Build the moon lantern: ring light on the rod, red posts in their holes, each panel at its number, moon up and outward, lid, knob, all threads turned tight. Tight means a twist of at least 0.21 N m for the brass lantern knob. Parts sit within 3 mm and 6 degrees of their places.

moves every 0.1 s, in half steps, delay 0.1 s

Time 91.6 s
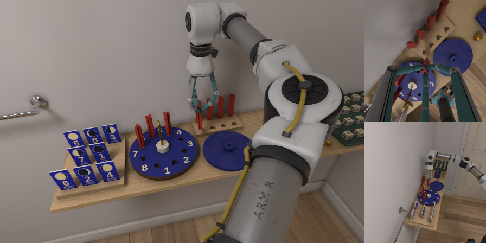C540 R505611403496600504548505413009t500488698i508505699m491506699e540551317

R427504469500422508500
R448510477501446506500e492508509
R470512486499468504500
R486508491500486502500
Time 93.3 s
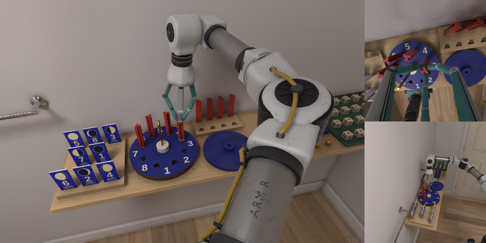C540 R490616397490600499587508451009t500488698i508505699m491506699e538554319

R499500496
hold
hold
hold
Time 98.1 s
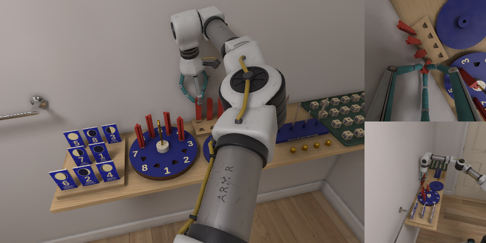C540 R507615424512598517426520436013t500486700i508504701m486508700e525551325

R497464495t500517493i480488489m523487490
R497474495t500514495i483490491m519489492
Rt500512496
Ri484491492
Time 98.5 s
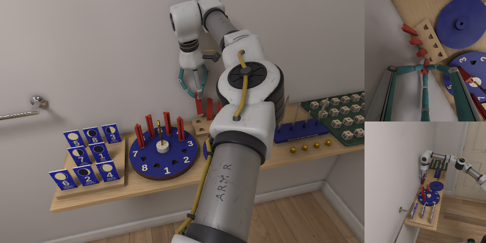C540 R507610424512598517426520436009t500488698i506504699m488507699e523549325

hold
hold
R498496481500506500500
R493494462500514502500
R492490431499526504500
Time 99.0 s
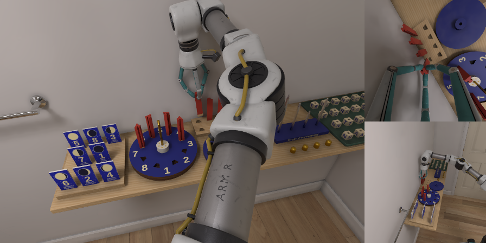C540 R507610423512598517425520437009t500488698i506504699m488507699e524549325

R487488405499536506500
R482486378498546508500e580482447
R475486362498554508500
R462484356498562510500t500514496i481490492m521487491
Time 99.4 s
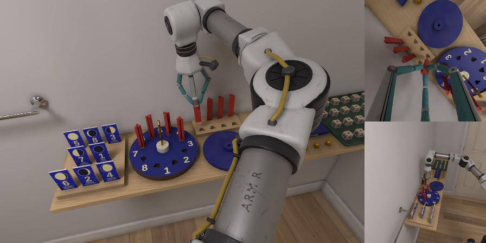C540 R504609407512598515413517455009t500488698i506504699m488507699e535546318

R445482360498568510500t500516494i479489490m523486489
R419482377496572509500t500518493i476488488m526484487
R395482397496572507500
R370482425497570505500m526484488e448470524
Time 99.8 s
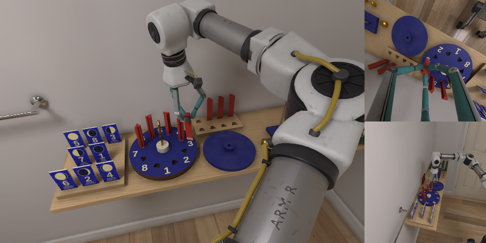C540 R495606385511599510401512491009t500489698i506504699m488507699e544543310

R357484450497568505500e421466539
R351486468497564504500e403466545
R355492479497560504500e399476547
R377516483497550504500
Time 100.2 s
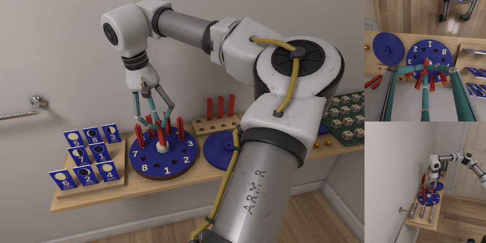C540 R471604377512599504405510529009t500489698i506504699m488507699e533537315

R407538487499538504500
R445554491500522502500t500514495i480489491m522487490
R475548495t500511496i484492493m519489492
R491532496
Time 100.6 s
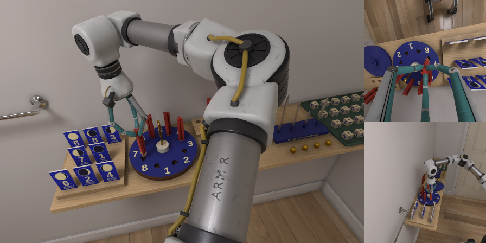C540 R456610375512599501413510548009t500489698i506504699m488508699e521537321

R498514498502502502500
hold
hold
hold
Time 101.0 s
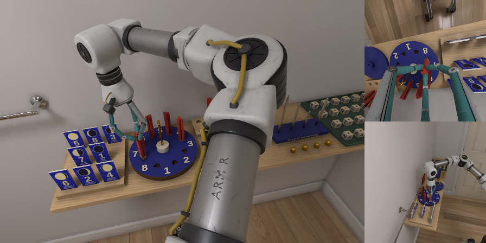C540 R456614375511599501413509549009t500488698i506504699m488508699e521538322

R497498495
R497500493
R497502493
R499504496
R498508498
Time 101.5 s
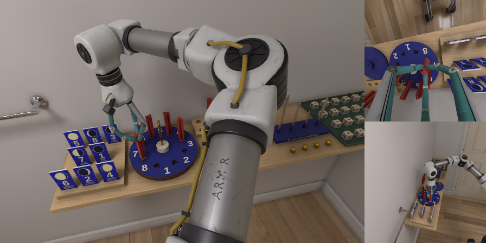C540 R456614374511599501413509549009t500488698i506504699m488508699e521539322

R498514498
R498514498
R498512498
hold
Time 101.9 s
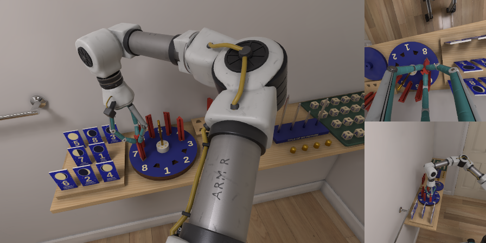C540 R456616374511599501413509549009t500488698i506504699m488508699e521540322

hold
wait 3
Rm519488491
hold
R500498498
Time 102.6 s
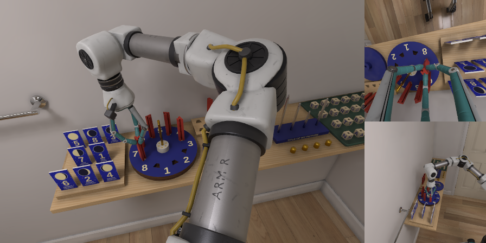C540 R456617374511599501413509549009t500488698i506504699m488508699e521540322

hold
Rt500511497i484493494
hold
hold
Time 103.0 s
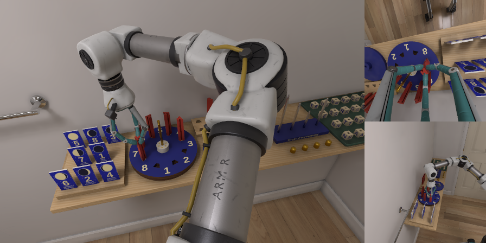C540 R456617375511599501413509549009t500488698i506504699m488507699e522540322

R498498498t500506498i492496497m510494496
R498500498t500500499i499500500m500500501
Rt500499500i501501500m499500500
Rt500499500i501501500m499501500
R498500498t500498500i502501499m499501499
R498498498t500497500i502501500m498501500
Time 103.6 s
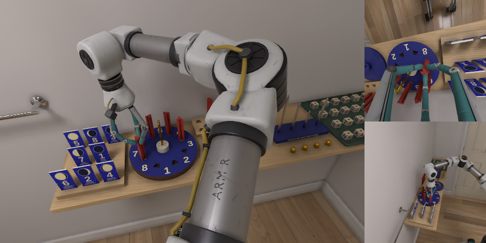C540 R456618375511599501413509549013t500486699i508505699m486509699e522540323

R498490498t500491500i511506500m493504500
R498482498t500492501i511506501
R498466498m496502500
R500450500500498500500
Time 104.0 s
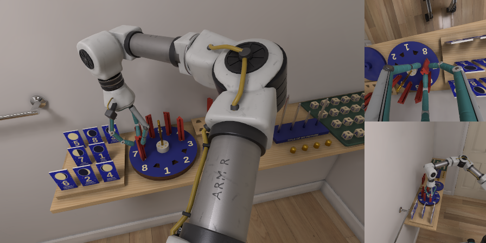C540 R456617375511599501413509549030t500478699i517510699m480512699e522540322

R511424508500492500500
R529408520500482500500
R559416543502466502500
R586440567503450505500e536502485
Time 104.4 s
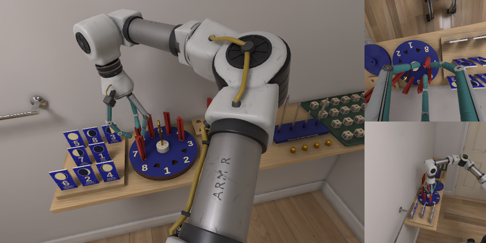C540 R458606376510599502412509546034t500477699i520511700m479512699e521537321

R609476584505440505500t500499500e546516487
R622502594505434503500
R623516597508430502500
R623520597510428502500
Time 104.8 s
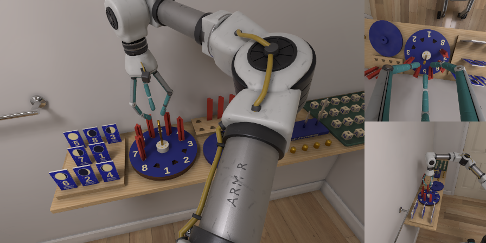C540 R474600389506600506402505517034t500476699i520511700m479512699e528538318

R624522595510428500500
R624522595513430498500
R624522595513430497500
R622522594513430497500
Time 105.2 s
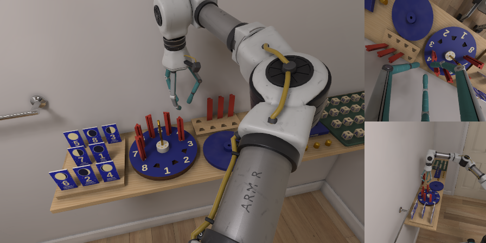C540 R494604406501599512403504476035t500476699i520511700m479512699e534545318

R611524586513436497500
R593528572511446494500
R564534548509462496500
R534536525507478497500
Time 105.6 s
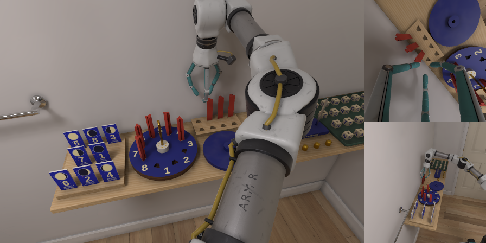C540 R514609422496598518418508443035t500476699i520511700m479512699e533551321

R513526507
hold
hold
R496498497500500498500
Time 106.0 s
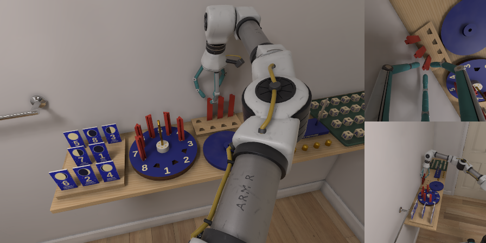C540 R518614426496598520424510435035t500476699i520511700m479512699e533555322

hold
hold
hold
R498508498t500505500i495497500m504497500
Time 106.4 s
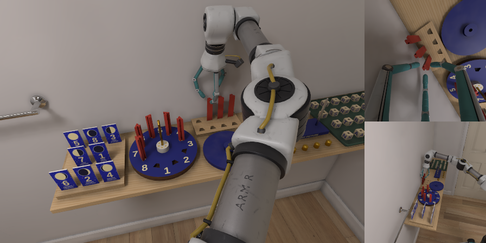C540 R518614426496598520424511435035t500476699i520511700m479512699e533554322

R498518498
R496526499t500505500i495497500
R496524497t500505500i495497500m504498500
Rt500505500i495497500m504498500
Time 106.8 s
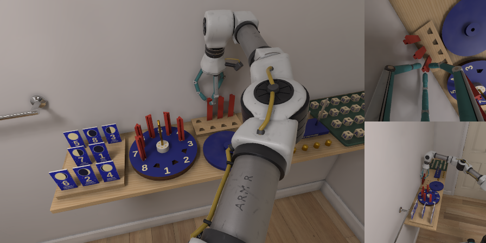C540 R518617426496598520424510435023t500482699i514508700m483509699e533556322

R499506496t500505500i495497500m504498500
Rt500505500i495497500m504498500
Rt500505500i495497500m504498500
Rt500503499i495497498m504497499
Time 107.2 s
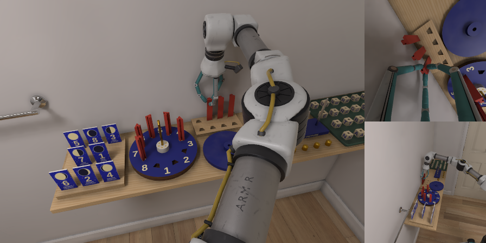C540 R518619426496598520424511435013t500487700i509505700m487508700e533557322

R499496496t500510496i486492493m514492494
R497488495t500518492i477486488m523486489
R497476495t500520492i475485487m526486488
R497464495m525486488
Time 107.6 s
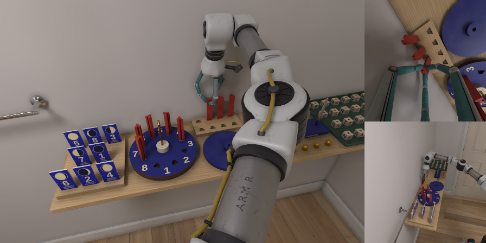C540 R518618426496598520424510435009t500489699i507505699m488506699e533557322

R499458496
R499458496
R499462496t500518493
R497474495
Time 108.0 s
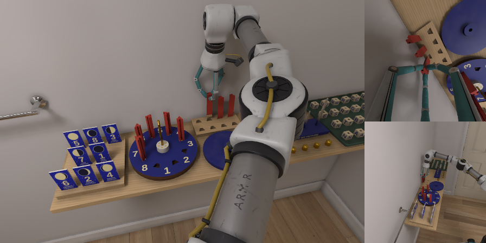C540 R518612426496598520424510435009t500489698i507505699m489507699e532554323

hold
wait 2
R499496496
hold
R495496487
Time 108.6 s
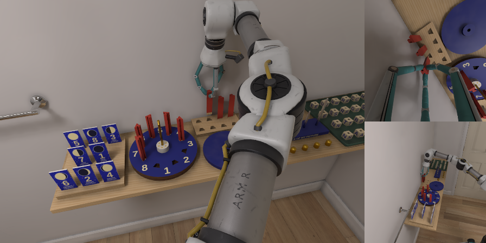C540 R518610426496598520424510435009t500489698i507505699m489507699e531553323

R490496471500502500500
R481496443500506500500
R475496413498512502500
R462498386496514501500e582490437
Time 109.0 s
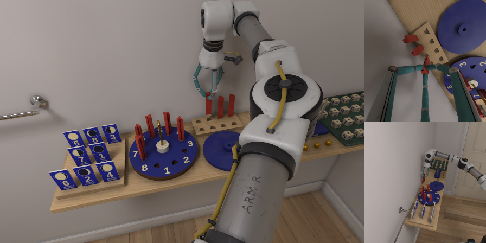C540 R516610421497598520423511437009t500489698i507505699m489507699e535553320

R454500366496518501500e583490431
R441500357496518501500
R427502357494520501500
R413500366494520501500
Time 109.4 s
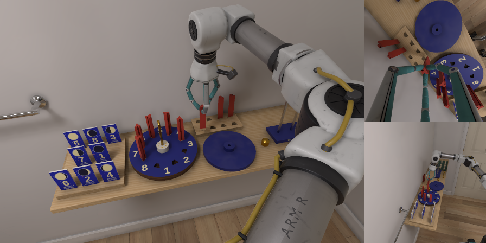C540 R509610400498598519417510445009t500489698i507505699m489507699e550550308

R397500377494520501500
R384500390494520501500
R373500403493518503500e472478519
R372500417494518501500
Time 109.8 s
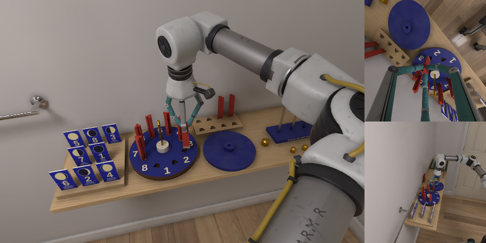C540 R492611380500599517411508455009t500489698i507505699m489507699e554550304

R380500427496516501500
R402502441496514501500
R431510457498510502500
R460512476498506502500
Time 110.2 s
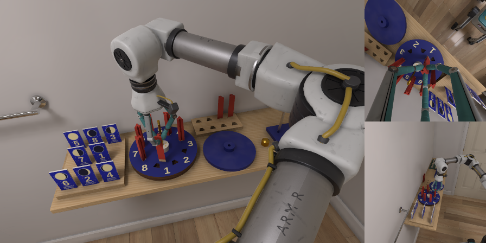C540 R473612368502599515407507463009t500489698i507505699m489507699e547545309

R482510488
R493502494t500517493m525487488
hold
hold
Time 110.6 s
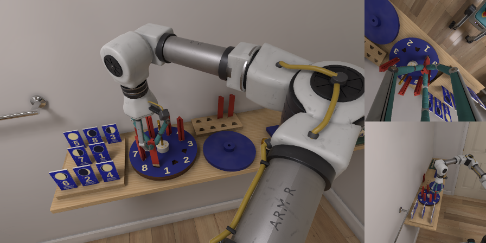C540 R469614367501599514407506464009t500490698i507505699m489507699e545545311

R499500496
hold
R499504496
R499504496
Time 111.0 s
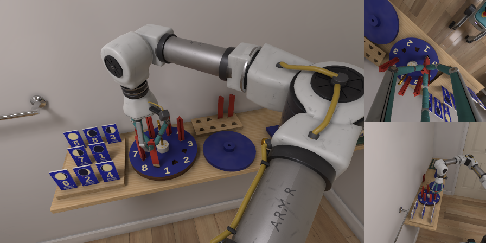C540 R469614366501599514407506464009t500489698i508505699m489507699e545545311

R498510498
R498512498
R498514498
R498510498
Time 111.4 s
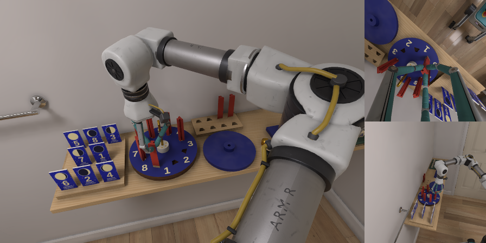C540 R469616366501599514407506464009t500489698i508505699m489507699e545545311

R498506498
hold
hold
hold
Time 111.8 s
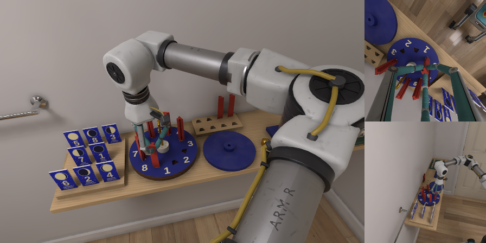C540 R469617366501599514407506464009t500489698i508505699m489507699e545546311

Rt500513496i481489491m519490492
R496500497t500504499i493496498m507496498
Rt500499500i501500500m499500500
Rt500499500i501501500m499501500
Rt500499500i501501500m499501500
R500498498t500498500i502501500m499501500
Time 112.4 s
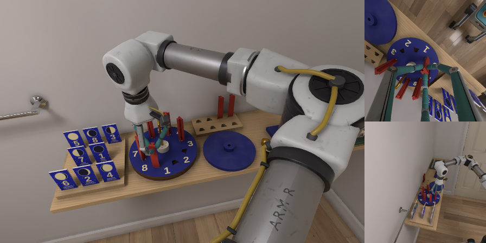C540 R469617366501599514407506464013t500487699i509505700m487508699e545546311

R499490496t500494500i506503500m495502500
R499482496t500490500i511506500m492504500
R500466498m494503500e499484494
R505454503e502484492
